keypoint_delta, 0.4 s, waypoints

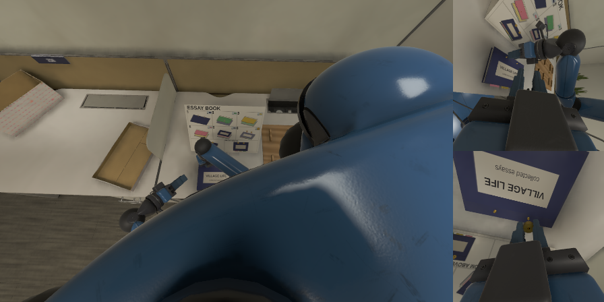R -99 814 276, 1 100 0, -91 0 -41, 20. L -194 654 151, 54 44 72, 63 -77 0, 21. Base. Head -34 66. Camera 1635, 0 92 40, 100 0 0

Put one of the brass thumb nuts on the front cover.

R500503500481500492518500508 L500500500 B500500500 E501500
